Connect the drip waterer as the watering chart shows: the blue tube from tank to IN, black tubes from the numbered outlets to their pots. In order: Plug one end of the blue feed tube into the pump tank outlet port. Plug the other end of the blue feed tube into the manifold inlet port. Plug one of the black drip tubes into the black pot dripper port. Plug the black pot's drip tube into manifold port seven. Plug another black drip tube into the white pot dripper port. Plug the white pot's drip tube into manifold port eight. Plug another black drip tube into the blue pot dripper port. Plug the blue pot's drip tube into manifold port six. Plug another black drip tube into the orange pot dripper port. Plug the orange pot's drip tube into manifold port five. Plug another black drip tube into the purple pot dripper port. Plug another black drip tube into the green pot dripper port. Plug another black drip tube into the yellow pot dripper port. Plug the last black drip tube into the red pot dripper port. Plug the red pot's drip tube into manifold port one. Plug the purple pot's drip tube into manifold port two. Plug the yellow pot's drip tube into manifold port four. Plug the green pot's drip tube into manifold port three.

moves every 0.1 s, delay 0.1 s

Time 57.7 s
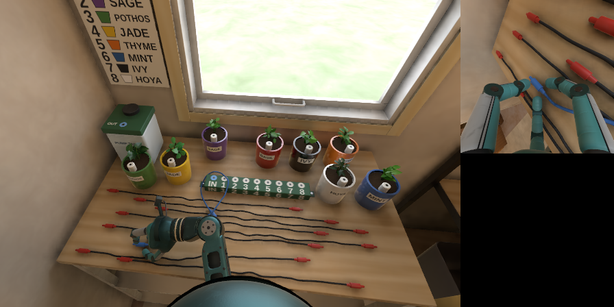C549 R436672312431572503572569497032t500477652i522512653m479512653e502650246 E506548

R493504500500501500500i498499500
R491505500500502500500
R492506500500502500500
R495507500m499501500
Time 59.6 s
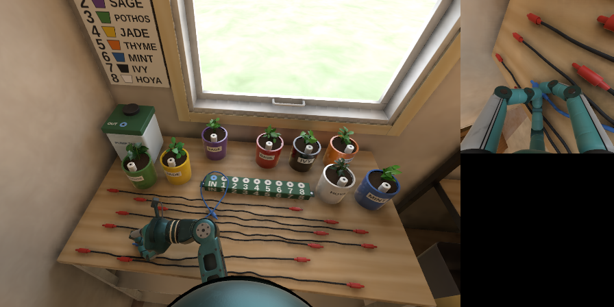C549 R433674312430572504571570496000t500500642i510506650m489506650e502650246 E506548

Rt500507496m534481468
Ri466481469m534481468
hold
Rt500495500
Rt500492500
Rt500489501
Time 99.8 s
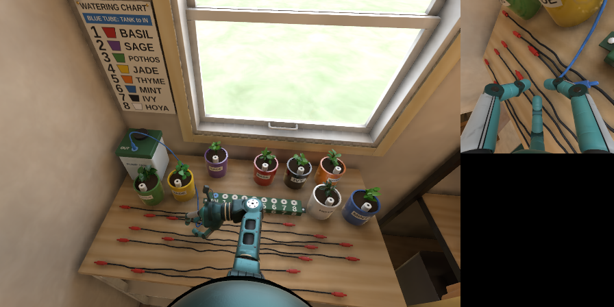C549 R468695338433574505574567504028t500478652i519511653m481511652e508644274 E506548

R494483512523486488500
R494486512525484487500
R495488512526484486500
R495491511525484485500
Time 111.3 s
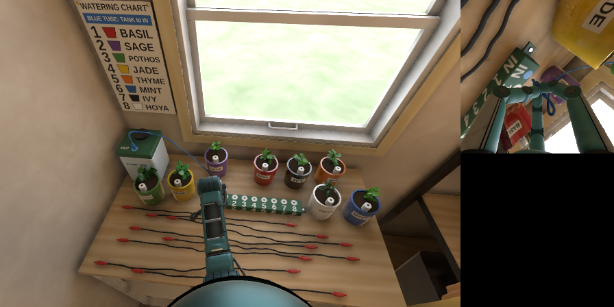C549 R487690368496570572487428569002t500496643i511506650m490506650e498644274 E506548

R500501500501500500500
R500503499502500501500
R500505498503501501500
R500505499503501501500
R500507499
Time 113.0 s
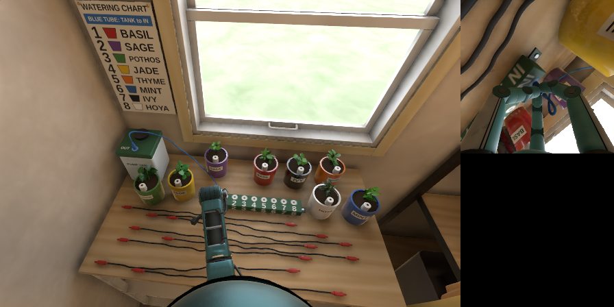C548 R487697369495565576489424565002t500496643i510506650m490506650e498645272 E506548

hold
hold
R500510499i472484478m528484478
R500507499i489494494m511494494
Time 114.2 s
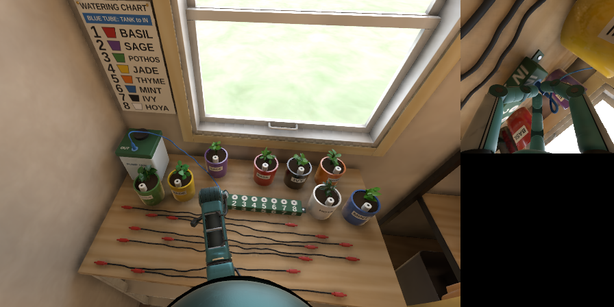C549 R487696365495567574488426566009t500493644i514508650m487508650e498646269 E506548

R502483479t500489507i504502502m495503502
R502479476t500490505i503502501
R504473470500499499500t500493503
R509469465501498496500t500496502
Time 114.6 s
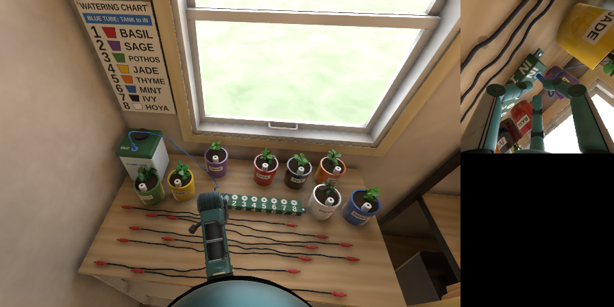C549 R487688356495567574488426566024t500482651i518510652m482510652e499648262 E506548

R520471465503494489500t500497501i501501500m499501500
R530476469504490481500
R535483477502487475500
R535490486499486473500
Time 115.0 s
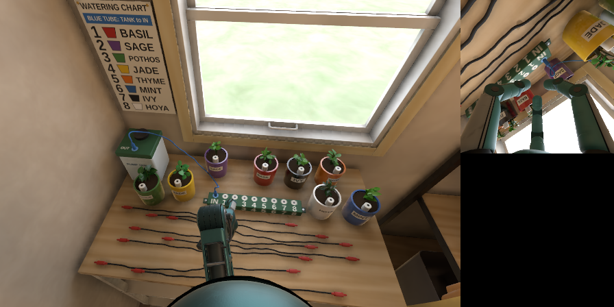C549 R497677342500564576467428561028t500478652i519511652m481511652e502650249 E506548

R533495494496486472500
R532498498494486471500
R530500500492487472500
R530501501489487472500
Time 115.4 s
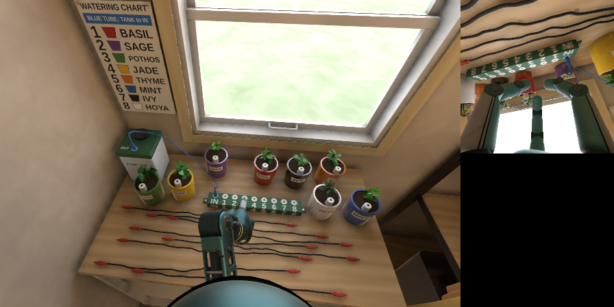C549 R511675339510567573431452554028t500478652i519511652m481511652e503650245 E506548

R529501501487488473500
R527502502485489474500
R526503502484489475500
R525504502482489475500
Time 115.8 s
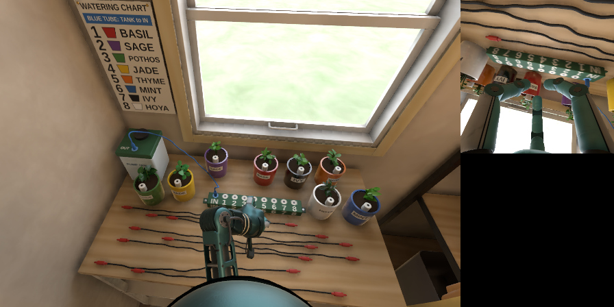C549 R523676339525574562411492545028t500478652i519511652m481511652e502650248 E506548

R525505501480490476500
R524506502480491477500
R523508502479492477500
R522510501477492478500
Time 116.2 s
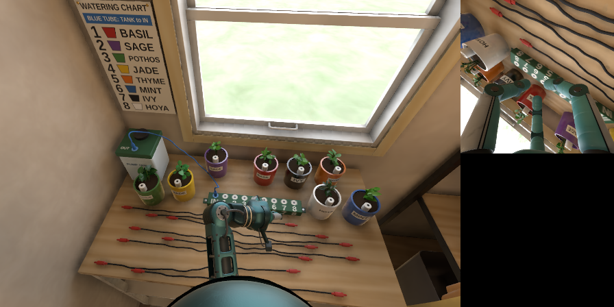C549 R534678339543578545410534527028t500478652i519511652m481511652e501650253 E506548

R522513501476492480500
R522516501477492481500
R520522500479493484500
R517527500481494488500
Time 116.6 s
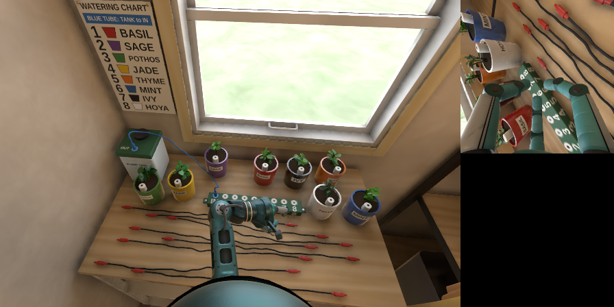C549 R544684339562575524423564500028t500478652i519511652m481511652e501649259 E506548

R513529500487495492500
R509527500493497496500
R506521500
R503514501
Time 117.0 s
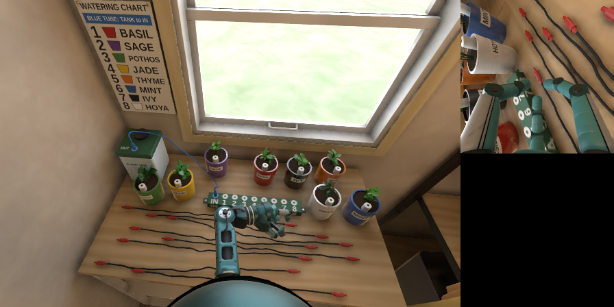C549 R549695339568572515430570485028t500478652i519511652m481511652e501647264 E506548

R501507500
hold
R500500500
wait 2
R508504502
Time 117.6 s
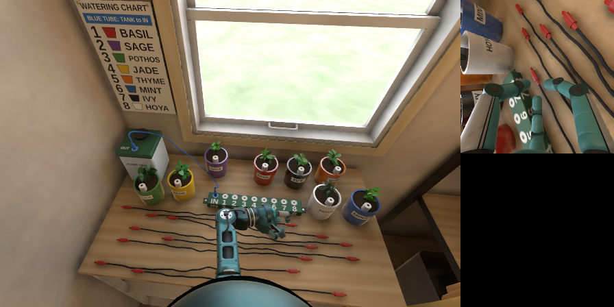C549 R549698339568572515430570485028t500478652i519511652m481511652e502647265 E506548

R516508504
R519510505
R518510505499499501500
R515510504
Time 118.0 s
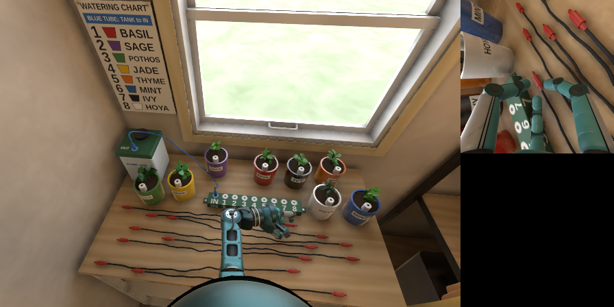C549 R555701340568572515430569485028t500478652i519511652m481511652e503646268 E506548

R512510503500500500500
R507509501
R504507501
Ri501501501m499501501
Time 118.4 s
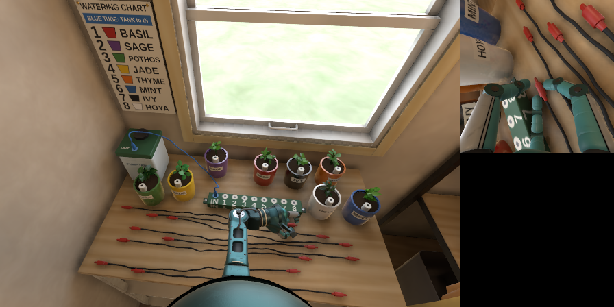C549 R560704342568572515430569484027t500478652i518511651m482511651e505645272 E506548

R502506500i502501502
Rm498501502
Rm497502502
Rt500502500i501501502m499501502
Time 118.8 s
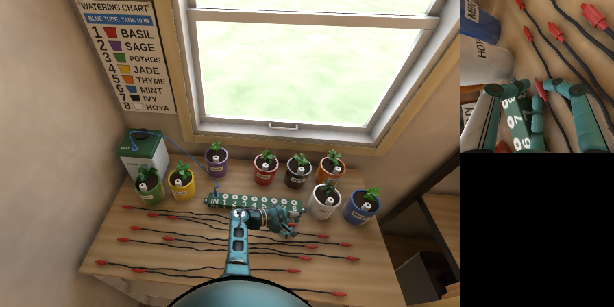C549 R560704343568572515430569484025t500478652i517510651m483510651e505645273 E506548

Rt500508500i496497501m504498501
Rt500507500i496498501
Rt500508496i490494495m510494495
Rt500519490i476486485m524486485
Rt500528481i465480470m535480470
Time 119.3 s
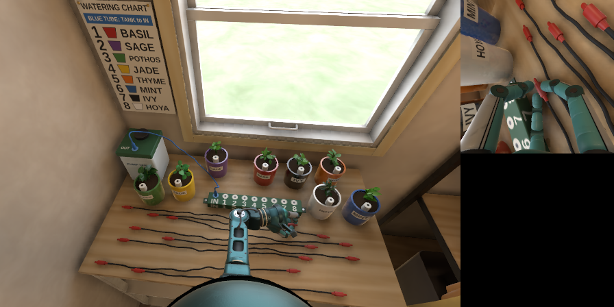C549 R560705342568572515430569484014t500485651i513508651m487508651e505645273 E506548

Rt500524483i464479468m536479468
Rt500516488
Rt500512492i467481471m532481471
Rt500508496i470483476m528484477
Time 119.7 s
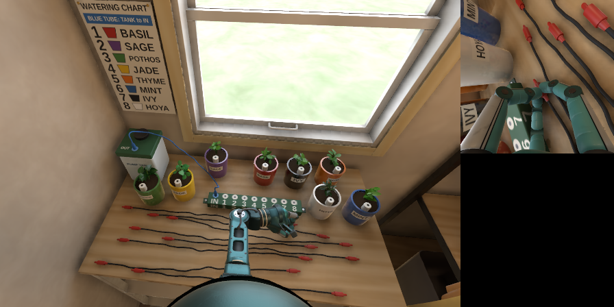C549 R560705342568572515430569484000t500500643i511506650m490506650e505645273 E506548

Rt500504498i474485481m525486482
Rt500501500i478488486m520488486
Rt500498502i483490490m516491490
Rt500495504i487493493m512493494
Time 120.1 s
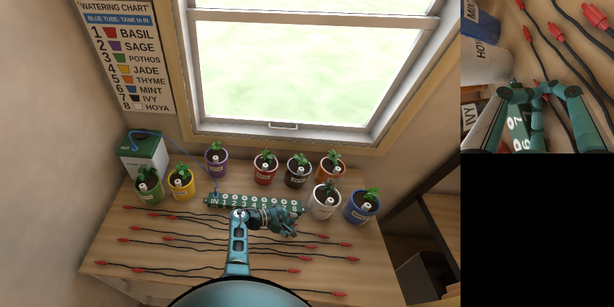C549 R560705342568572515430570484000t500500644i511506650m490506650e505645273 E506548

Rt500492505i492496496m507496497
Rt500492505i493496497m506496497
Rt500496502i491495496m508495496
Rt500501500i490494496m510494495
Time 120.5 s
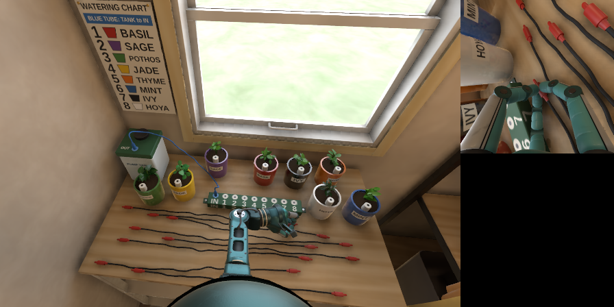C549 R560705342568572515430569484006t500493648i512507651m488507651e505645273 E506548

Ri489494495m511494494
Rt500503499i489493494m512493493
Rt500503498i487493493m514492492
Ri486492493m515492492
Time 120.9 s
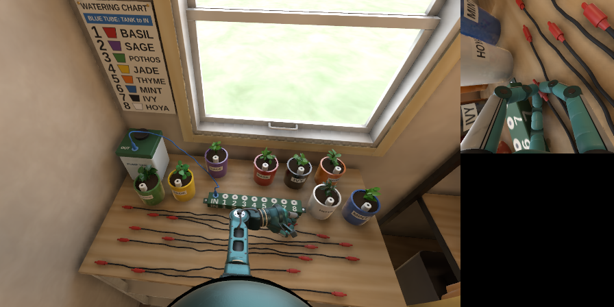C549 R560705342568572515430569484005t500494648i511506651m488507651e505645273 E506548

R500501501500500500500t500503498i485492492m516491491
Ri484491491m517490490
Rt500503499i483490490m518490489
Rt500504498i482490489m519489488
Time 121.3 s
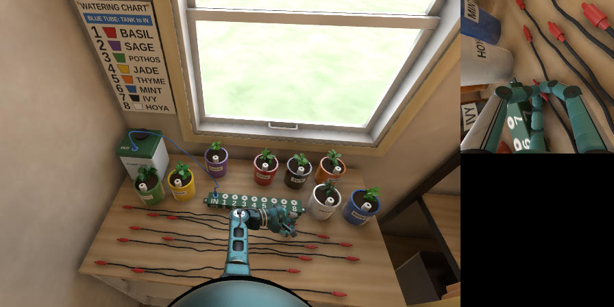C549 R560705342568572515430570484003t500496647i511506651m489507652e505645273 E506548

Rt500504498i481489488
R501502500t500505497i480489487m521488486
R501504499i479488486m522487486
R500506498499500501500t500505497i478488486m523487485
R500506498t500506497i477487485m523486484
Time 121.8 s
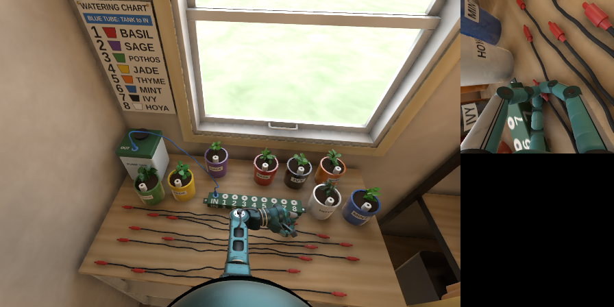C549 R560705342568572515430570485002t500498646i511506651m489506651e505645273 E506548

Rt500507496i477486484m524486483
Rt500508495i476486483m525485482
Ri475485482m526485481
Rt500495504
Rt500492505
Rt500489506
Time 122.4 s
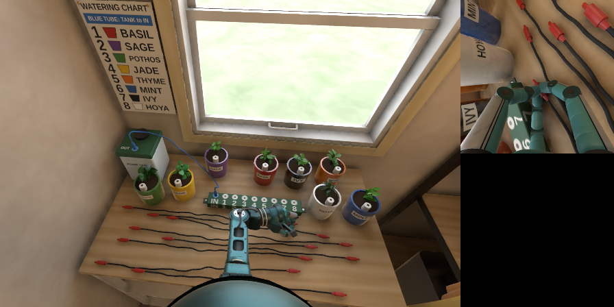C549 R560705343568572515430569484002t500497647i510506651m489506651e505645273 E506548

Rt500493504
Rt500499500m527485481
Rt500504498
hold
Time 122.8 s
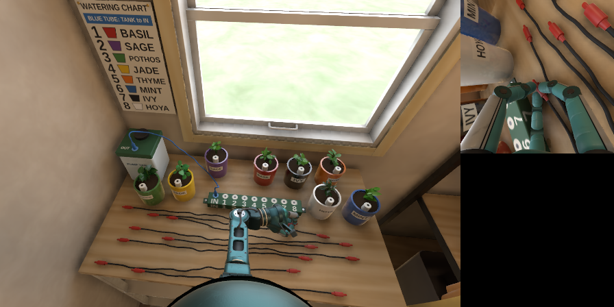C549 R560705343568572515430569484007t500489652i510506651m489506651e505645273 E506548

hold
hold
hold
R500501499
R499494498
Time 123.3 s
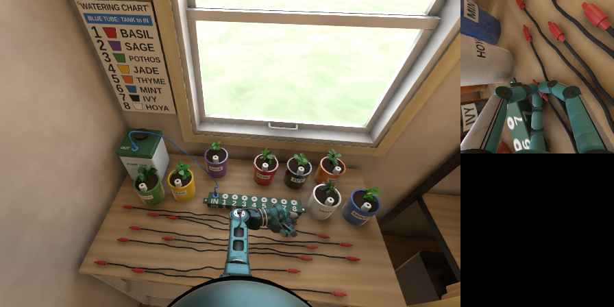C549 R560705343568572515430569484005t500492650i510506651m489506651e505645273 E506548

R499482497500501501500
R499469495503503501500
R503457490508508502500
R507450487513514504500
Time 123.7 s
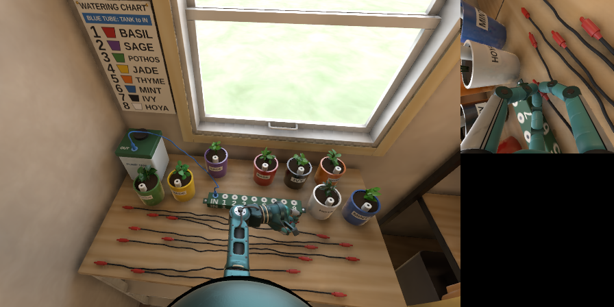C549 R560696340567573515428568488004t500492650i510506651m490506651e504646268 E506548

R511448489517518506500
R512450492520520508500
R513453497523520509500
R513456501524519510500
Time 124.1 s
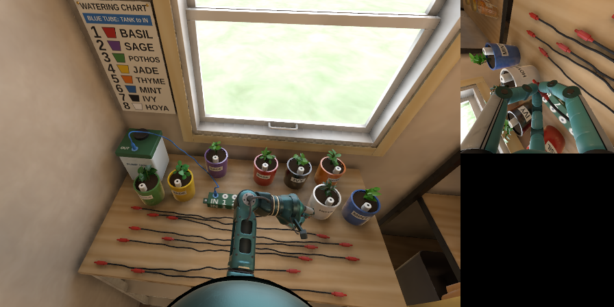C549 R564674336563575518423559525004t500492650i510506651m490506651e505647265 E506548

R513459507525517512500
R512461513526516513500
R513463520526514514500
R513466525526512515500
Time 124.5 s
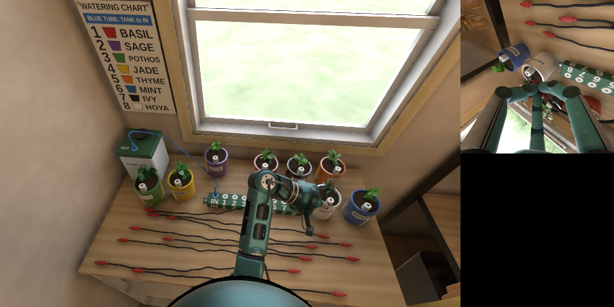C549 R569657341555577532425529560004t500492650i510506651m490506651e509645272 E506548

R512470532525509517500
R511474537523507519500
R510481541521505522500
R509488542519503524500
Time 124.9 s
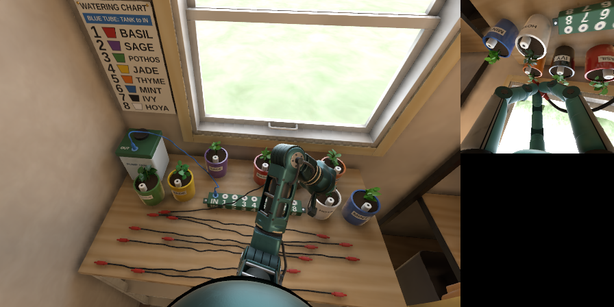C549 R574645355541575553432486572004t500493650i510506651m490506651e518638285 E506548

R507496542516502525500
R504503540514502526500
R501512536511503528500
R499520532509505529500
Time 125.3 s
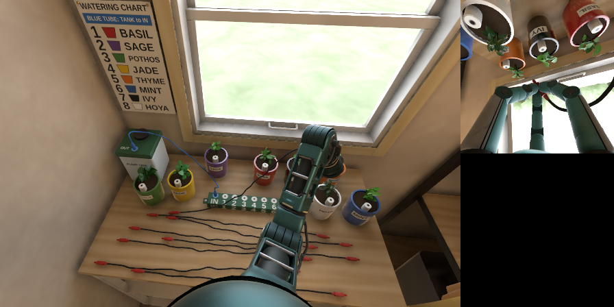C549 R575644373517571568448448567004t500493650i510506651m490506651e529628294 E506548

R498529525507506527500
R497535518505506523500
R496537510502505517500
R497534505501504511500
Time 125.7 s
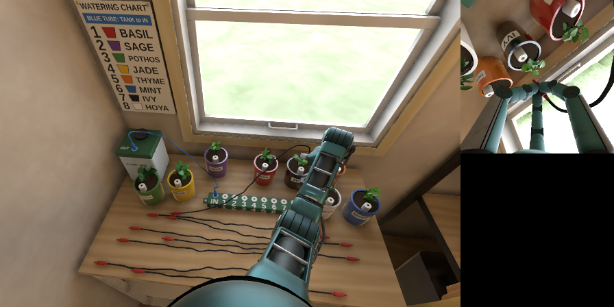C549 R574656383497568574476428565004t500493650i510506651m490506651e537621297 E506548

R498528501
R499520500
R499511499
hold
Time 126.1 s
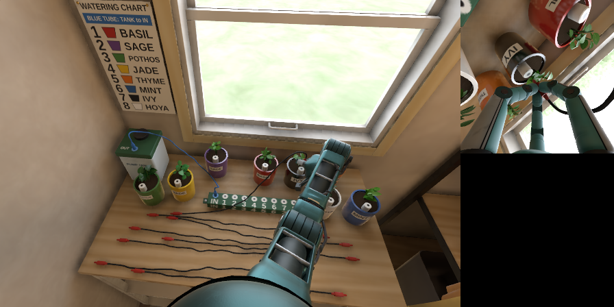C549 R573666384495567574483426565004t500493650i510506651m490506651e538621297 E506548

hold
hold
hold
hold
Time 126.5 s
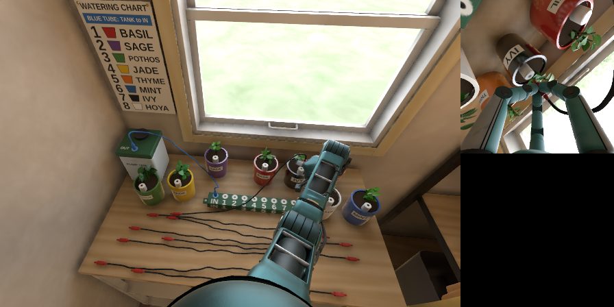C549 R573667383495567574483426565004t500493650i510506651m490506651e538621297 E506548

R500502500501499499500
R500505500502499499500
R500507499
R500507500
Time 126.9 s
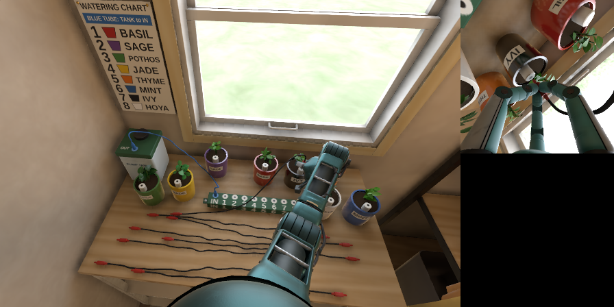C549 R573668383495566575482425564004t500493650i510506651m490506651e537622296 E506548

R500508500
R500508500
hold
hold
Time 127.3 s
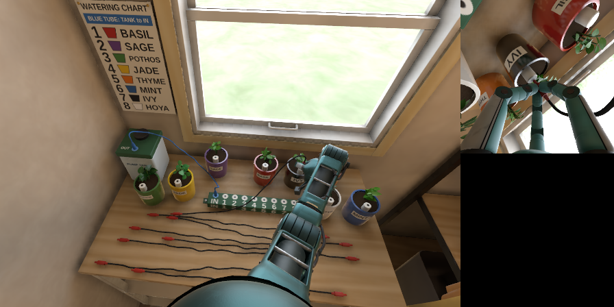C549 R574670384495565576481425563005t500493650i510506651m490506651e538622297 E506548

hold
hold
R499507500
hold
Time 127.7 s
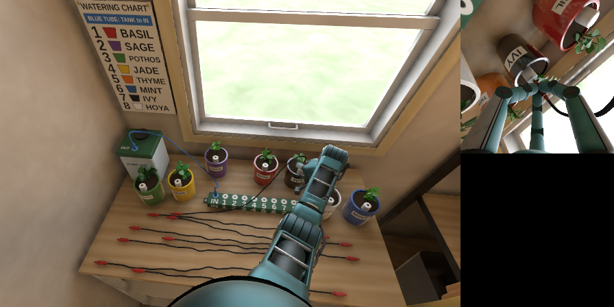C549 R574670384495565576481425563005t500493650i510506651m490506651e538622296 E506548

R499510500
R499514501
R499517500
R499518500
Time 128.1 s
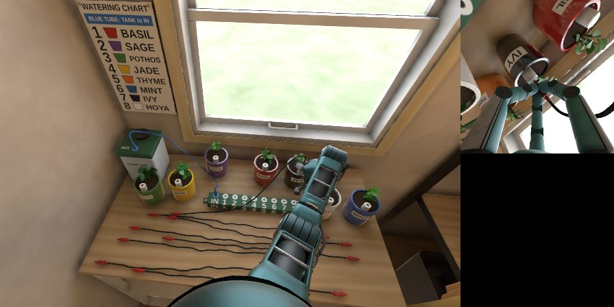C548 R574670385495564577481424562004t500493650i511506651m490506651e538622297 E506548

R499519500
hold
hold
hold
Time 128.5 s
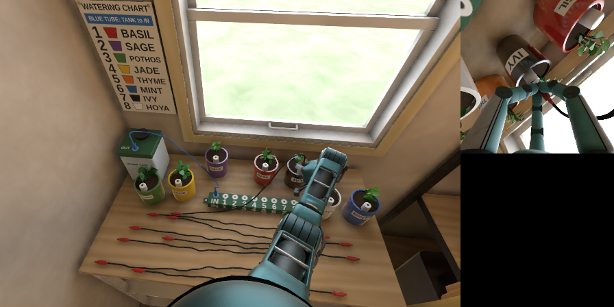C548 R574672385495564577481424562004t500493650i511506651m490506651e538622297 E506548

hold
hold
hold
R500506499495500500500
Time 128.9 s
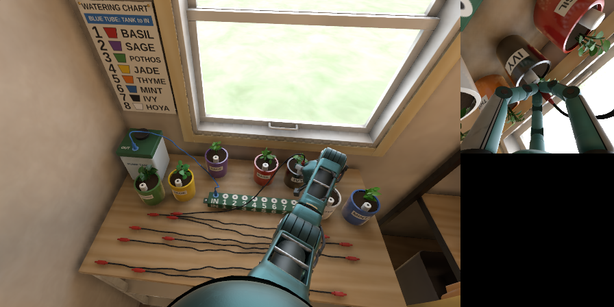C548 R574672385495564577481424562004t500493650i510506651m490505651e538622297 E506548

R500502500493500500500
R500502502493500500500
R500503501494499500500
R499506500
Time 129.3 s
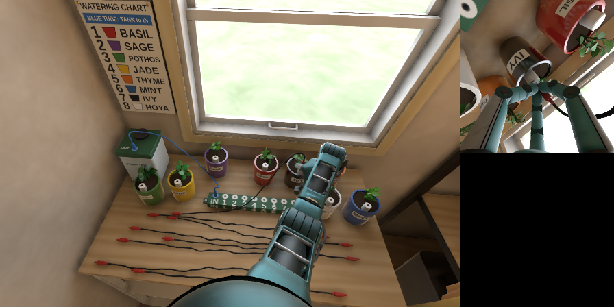C549 R574672384495569572481428567004t500493650i511506652m491505651e538620298 E506548

R499510500498500500500
R499513499
R499515499
hold
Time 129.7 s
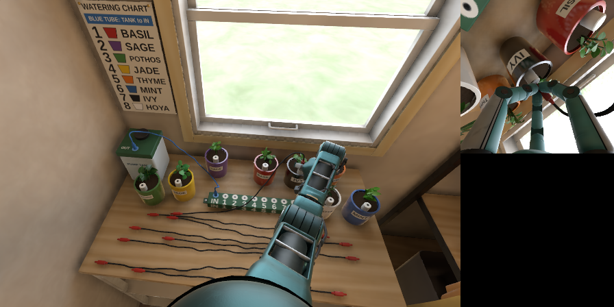C548 R574672385495569572480428567004t500493650i511506651m490505651e539618300 E506548

hold
Rt500503498
Rt500504496
R500513498498500500500t500504497
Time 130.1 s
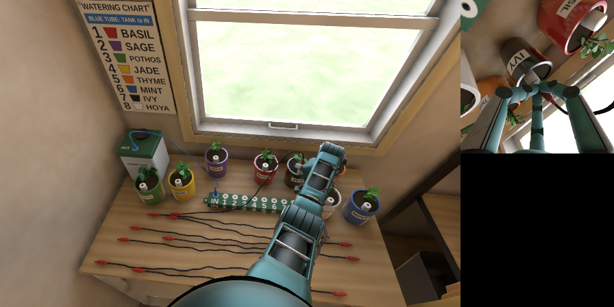C548 R574672385495569572480428567003t500494649i510506651m490506651e539618300 E506548

R500510497503500500500t500501499
R500508495508499500500
R500507495508499500500t500500501
R500507496505499500500
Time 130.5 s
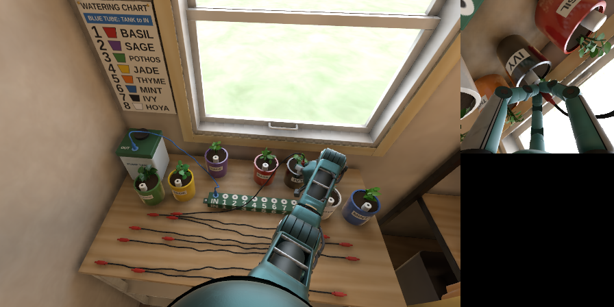C549 R574672384494562578479423560003t500494648i510506651m490506651e537623296 E506548

R499508497
R499511498
R500514499
R500516498
